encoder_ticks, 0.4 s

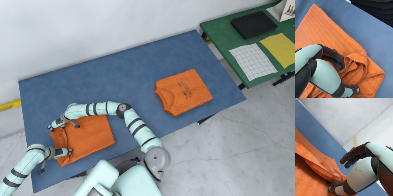R joints 92 23 -76 63 126 -35 -32, 594 147 834, 6 33 -94, 19 92 34, 44, tips 13 11 104, 18 67 105, 3 68 105. L joints 69 69 -53 121 121 -91 -10, 428 183 834, 5 29 -96, 17 94 30, 44, tips 13 -11 104, 18 -67 105, 3 -68 105. Torso joints 154. Base. Camera 137 -135 1821, 30 -28 -91, -57 -82 6
3097,2309,1180,2765,3478,1646,1685,44,13,11,104,18,67,105,3,68,105,2831,2834,1443,3419,3429,1018,1935,44,13,-11,104,18,-67,105,3,-68,105,154,0,0,2048

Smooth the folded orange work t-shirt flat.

3092,2245,1217,2679,3490,1627,1639,44,12,11,104,18,68,105,3,68,105,2801,2874,1466,3420,3448,1021,1890,44,13,-11,104,17,-67,105,4,-68,105,153,0,0,2048
